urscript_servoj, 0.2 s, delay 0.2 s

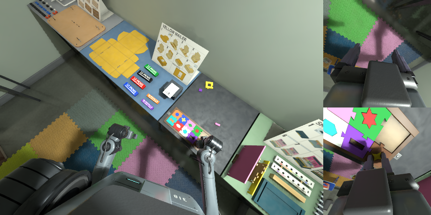R joints -23 8 -12 118 35 -94 -41, 284 -245 33, 0 0 -100, 35 -94 0, 26. L joints -41 -3 3 132 -6 -90 1, 200 250 58, 0 0 -100, 0 -100 0, 94. Torso joints 490. Base. Camera 210 15 834, 30 9 -95, 29 -96 0
servoj([-0.4048, 0.1428, -0.2142, 2.0531, 0.6138, -1.6436, -0.7192]) # right
rq_move(184) # right
servoj([-0.7236, -0.0483, 0.0543, 2.2970, -0.0970, -1.5722, 0.0244]) # left
rq_move(0) # left
set_torso([0.490])
set_base([0.000, 0.000, 0.0000])

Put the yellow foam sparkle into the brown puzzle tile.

servoj([-0.4057, 0.1258, -0.2041, 2.0340, 0.6107, -1.6243, -0.7333]) # right
rq_move(254) # right
set_base([0.000, 0.000, 0.0002])
